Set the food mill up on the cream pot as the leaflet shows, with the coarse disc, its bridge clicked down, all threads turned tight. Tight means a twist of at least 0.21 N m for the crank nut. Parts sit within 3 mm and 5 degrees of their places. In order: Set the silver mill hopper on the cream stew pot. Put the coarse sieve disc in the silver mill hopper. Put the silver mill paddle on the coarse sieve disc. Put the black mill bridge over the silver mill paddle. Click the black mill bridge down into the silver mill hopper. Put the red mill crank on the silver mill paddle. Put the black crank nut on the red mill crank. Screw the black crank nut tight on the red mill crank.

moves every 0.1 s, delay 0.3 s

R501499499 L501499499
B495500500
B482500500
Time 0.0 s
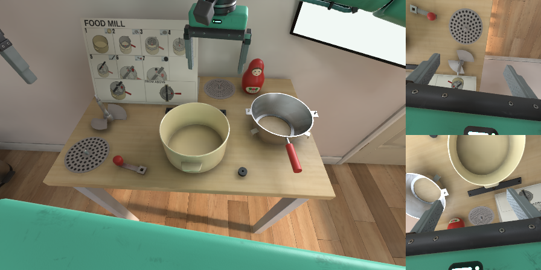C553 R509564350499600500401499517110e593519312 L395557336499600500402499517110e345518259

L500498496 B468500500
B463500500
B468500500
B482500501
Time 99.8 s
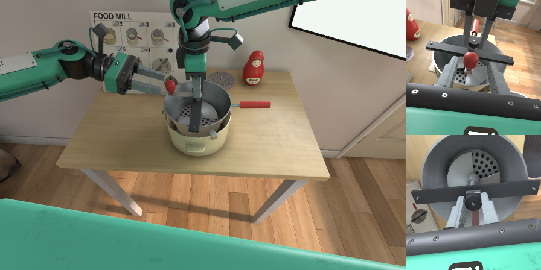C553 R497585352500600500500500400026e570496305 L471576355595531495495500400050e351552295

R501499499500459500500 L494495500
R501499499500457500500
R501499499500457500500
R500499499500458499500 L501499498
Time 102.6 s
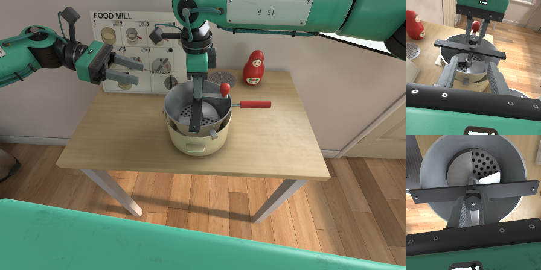C553 R498584352499600500498499600026e583522316 L460569356595531495495500400050e347551288

R502500499499500500524
hold
R502500499500500500500
R501499498
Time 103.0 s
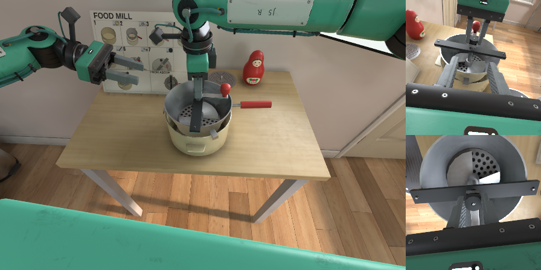C553 R498584352500600501498499600027e583521316 L460569356595531495495500400050e347551288

R501497498
R500488498
R501478499
R502464498
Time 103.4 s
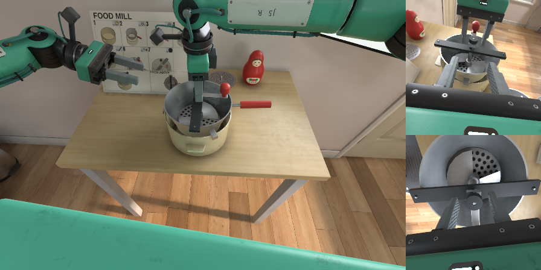C553 R498585352500600500498500600050e583522316 L460569356595531495495500400050e347551288

R505455496
R513456492e507478490
R521462489
R529472486
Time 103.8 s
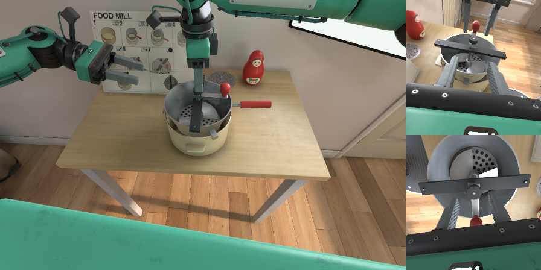C553 R499571351500600500498500600050e584516313 L460569356595531495495500400050e347551288

R533482484
R528488487
R519493491
R509497495
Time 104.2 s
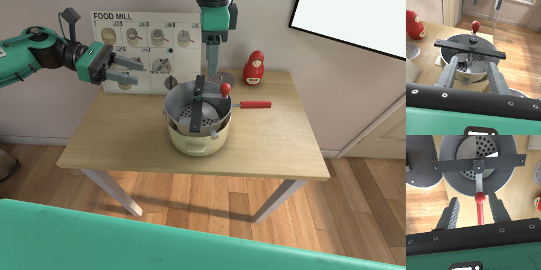C553 R508560347500600501498499600050e590510309 L460570356595531495495500400050e347551288

R503499497
hold
hold
hold
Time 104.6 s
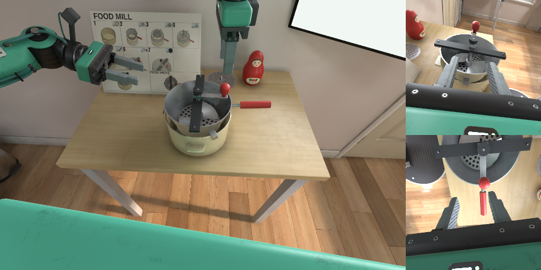C553 R514558344500600500498499600050e598509305 L460570356595531495495500400050e347551288

hold
R501499499
hold
hold
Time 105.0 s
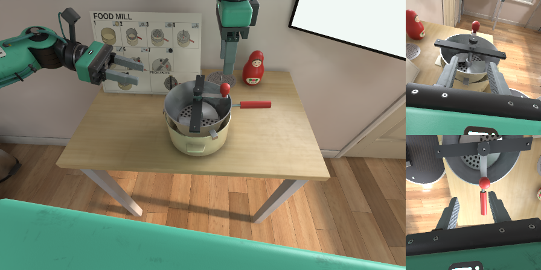C553 R514558344500600500498500600050e598509305 L460570356595531495495500400050e347551288

hold
hold
hold
hold
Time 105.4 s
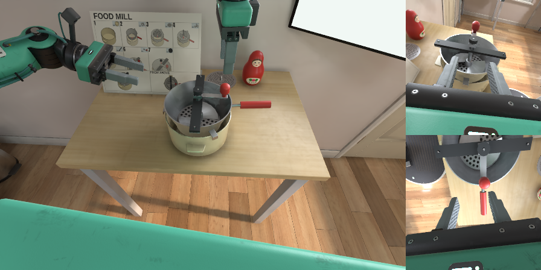C553 R514557344500600500498500600050e598509305 L460570356595531495495500400050e347551288

done
